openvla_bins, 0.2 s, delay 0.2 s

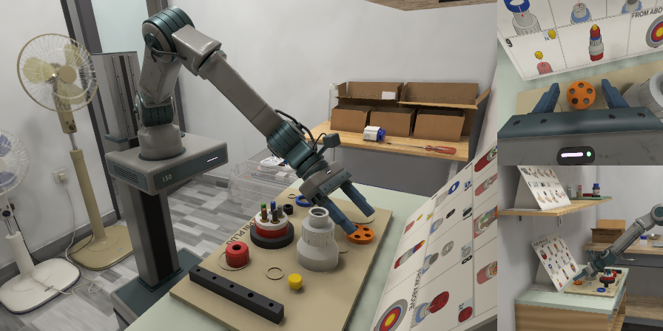R 220 106 605, 62 73 -29, -68 31 -66, 72. Camera 394, -6 -92 -38

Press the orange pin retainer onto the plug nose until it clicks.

128 128 128 129 129 128 174
